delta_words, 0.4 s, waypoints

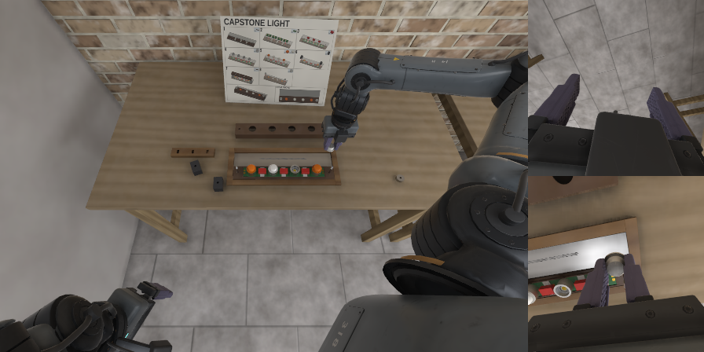R 228 640 444, 1 100 1, 100 -1 0, 24. L -216 492 -47, 0 100 0, 45 0 89, 94. Base. Head -52 63. Camera 1569, 0 89 45, 100 0 0

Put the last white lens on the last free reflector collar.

R left 88 down 3 near 46 tipaway 0 close 24 L right 0 cw 1 B500500500 E505499
